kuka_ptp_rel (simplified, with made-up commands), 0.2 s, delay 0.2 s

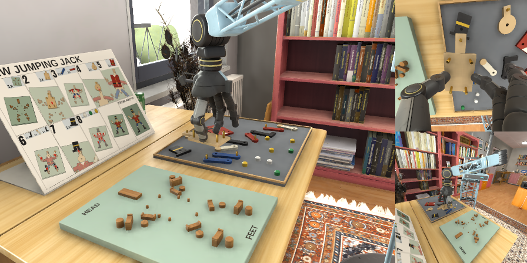R joints -27 80 -73 106 84 71 63, 664 -234 104, 0 -1 -100, -76 -65 0, 46, tips 0 -37 176, 30 101 174, 0 33 178, -30 100 174. Torso joints 659. Base. Camera 931 579 421, -25 -90 -35, -96 28 -1

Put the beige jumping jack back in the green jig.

PTP_REL {A1 -2.90, A2 0.57, A3 0.10, A4 -3.69, A5 -0.44, A6 0.79, A7 5.19}
GRIP(30.9)
SET_torso({t1 1.2})
